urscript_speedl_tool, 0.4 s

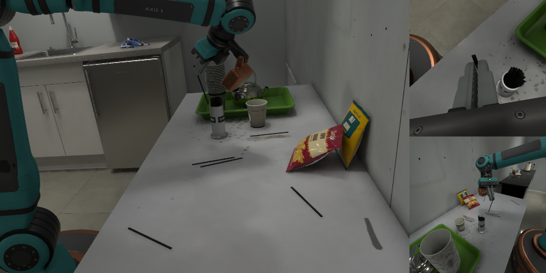R -38 193 978, -49 68 54, 68 -9 73, 3. Camera 431, -4 38 92, 99 11 0

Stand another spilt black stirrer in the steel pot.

speedl(in_tool([-0.047, 0.129, 0.016, -0.12, 0.57, 0.36]), a=5)
rq_move(255)
